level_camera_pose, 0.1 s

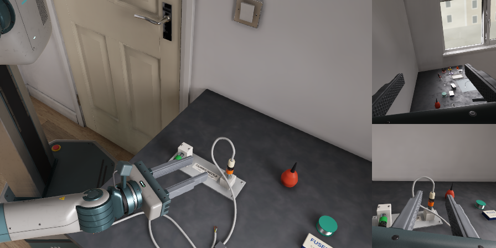R 44 624 478, 81 18 56, 57 -1 -82, 50. L -84 236 838, 79 7 -61, -62 0 -79, 128. Camera 1575, 2 70 71, 100 -3 0
R511656369581518556557499418050 L479559460579507439438500421128

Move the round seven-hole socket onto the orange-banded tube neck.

R511656369581517556557499418050 L479559459579507439439500421128
